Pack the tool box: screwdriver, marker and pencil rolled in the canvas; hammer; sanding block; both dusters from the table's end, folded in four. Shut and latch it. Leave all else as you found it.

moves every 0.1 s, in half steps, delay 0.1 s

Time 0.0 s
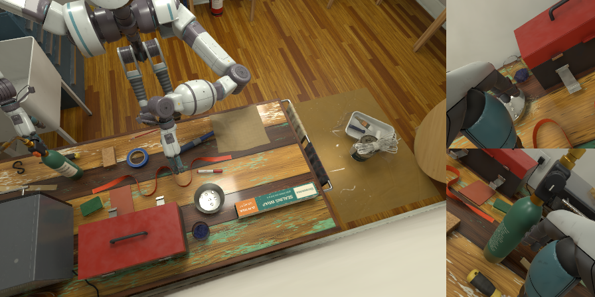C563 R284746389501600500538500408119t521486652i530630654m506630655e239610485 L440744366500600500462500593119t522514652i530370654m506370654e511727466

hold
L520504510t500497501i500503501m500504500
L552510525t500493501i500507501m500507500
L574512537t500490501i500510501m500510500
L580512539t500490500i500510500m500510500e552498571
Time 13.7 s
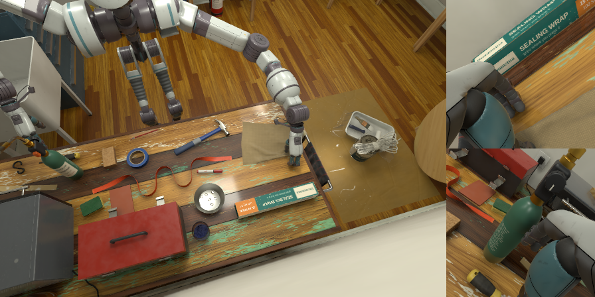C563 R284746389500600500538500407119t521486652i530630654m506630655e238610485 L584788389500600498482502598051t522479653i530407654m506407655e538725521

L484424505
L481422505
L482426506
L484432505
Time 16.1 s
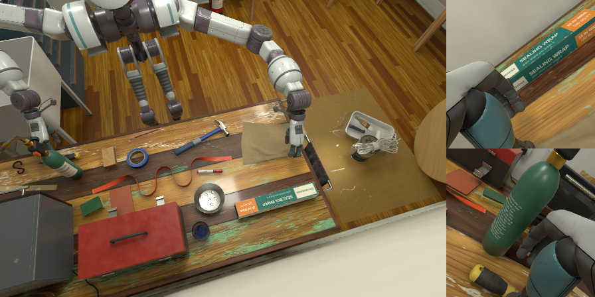C563 R286769389503599486521486403058t522518653i530597655m506596655e211661495 L578764391500600497482503598050t521477653i530407654m506407655e541717526

R502526493t499500500i501500500m499500500
R504526492t500499500i500501500m500501500
R502526493t500499500
R502526493
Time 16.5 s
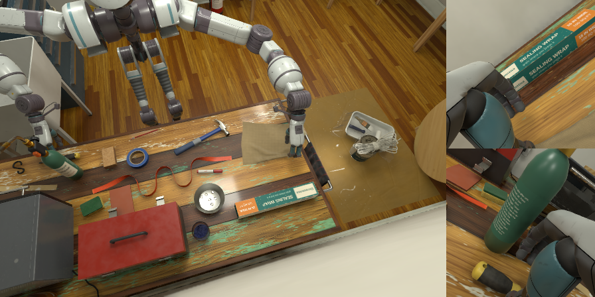C563 R286775387503599486521486403056t521519653i530596654m506596654e211665491 L579764391500600498482502598050t521477653i530407654m506407655e541717526

R502526493
R502524493
R502514496
hold
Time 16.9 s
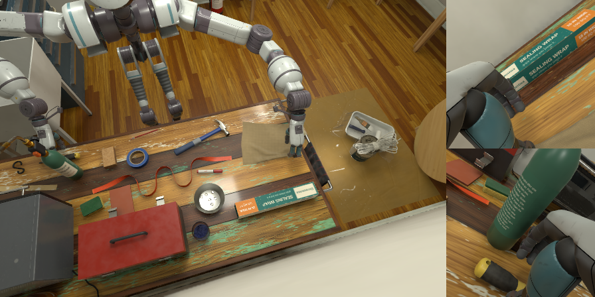C563 R287781386503599487521486403056t521520653i530596654m506597654e210669488 L578764391500600498482502598050t521477653i530407654m506407655e541717526

hold
hold
hold
R502512499
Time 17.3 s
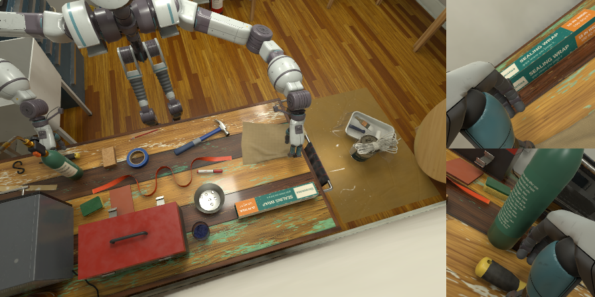C563 R287781386503599486521486403056t521520653i530596654m506597654e210669488 L579764391500600497482503598050t521477653i530407654m506407655e541717526

R503522498503500500500
R503526498
R503526498504500502500
R504524499
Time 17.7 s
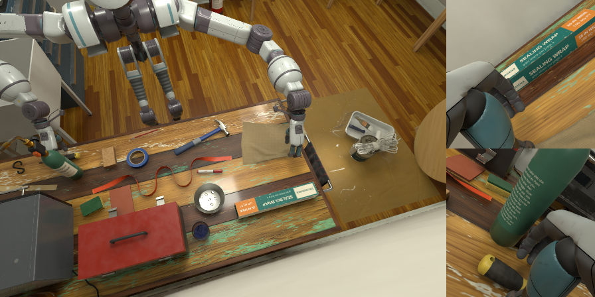C563 R287785385503599488521488403056t521520653i530596654m506597654e210671484 L578764390500600498482502598050t521477653i530407654m506407655e541717526

R502522499503500500500
R502514499
hold
hold
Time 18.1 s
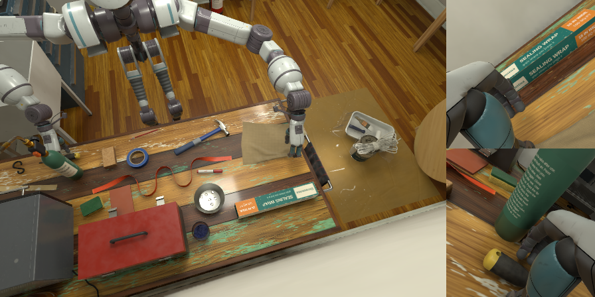C563 R288789385502599490521489403056t521520653i530596654m506597654e211673481 L578764390500600498482502598050t521477653i530407654m506407655e541717526

Rt500502500i500499500m500499500
Rt500505500i500495500m500495500
hold
Rt500504500i500495500m500495500
Rt500504500i500495500m500495500
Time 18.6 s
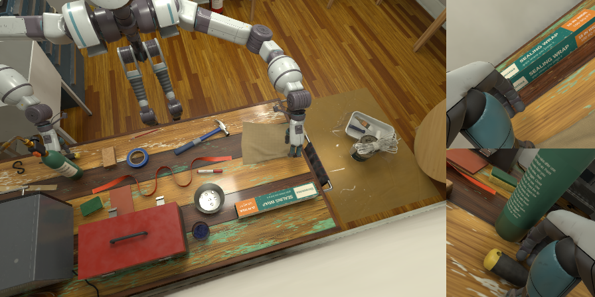C563 R288789385502599490521489403047t521524653i530591654m506592654e211673481 L579764391500600498482502598050t521477653i530407654m506407655e541717526

Ri500496500m500495500
Rt500503500i500496500m500495500
Rt500504500i500496500m500495500
Rt500504500i500496500m500495500
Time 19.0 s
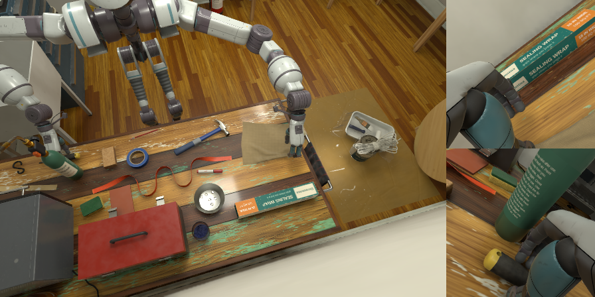C563 R288789385502599490521489403038t522528653i529586654m506586654e211673481 L579764391500600498482502598050t521477653i530407654m506407655e541717526

Rt500504500i500496500m500495500
Rt500504500i500495500m500495500
Rt500504500i500495500m500495500
Rt500499500i500501500m500495500
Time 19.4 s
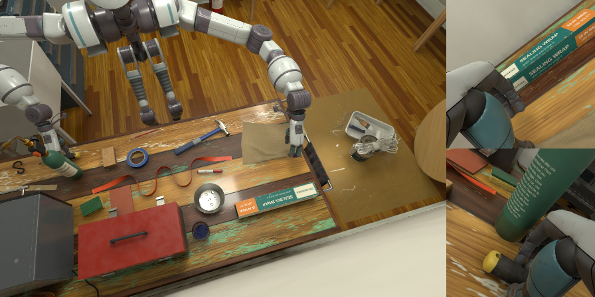C563 R288789385502599490521489403028t522532653i529581655m506579654e211673481 L579764391500600498482502598050t521477653i530407654m506407655e541717526

Rt500501500i500499500m499500500
Rt501510498i500493498m500499499
Rt501520495i500487497m500496498
Rt502525493i500484495m501493497
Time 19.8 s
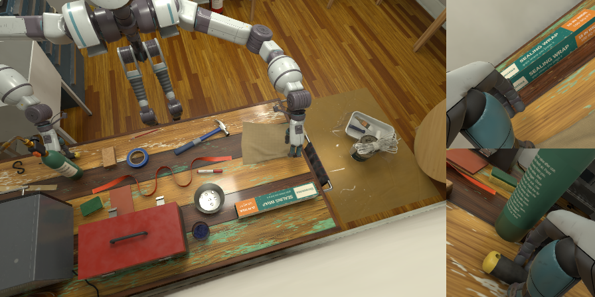C563 R288789385502599490521489403026t522533653i530580655m506578654e211673481 L579764391500600498482502598050t521477653i530407654m506407655e541717526

Rt502523493
Rt502523493i500484495m500492497
Rm500492497
hold
hold
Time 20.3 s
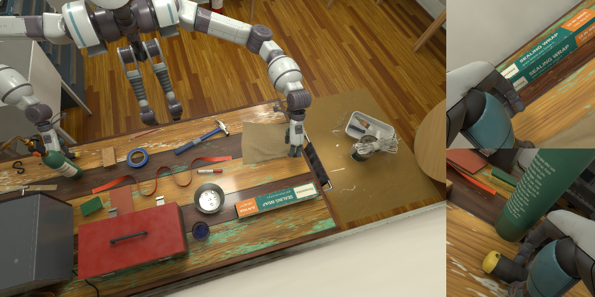C563 R288789385502599490521489403024t521534653i530580655m506578654e211673481 L578764391500600498482502598050t521477653i530407654m506407655e541717526

R500492500
R498484501
R500478503
R501474504
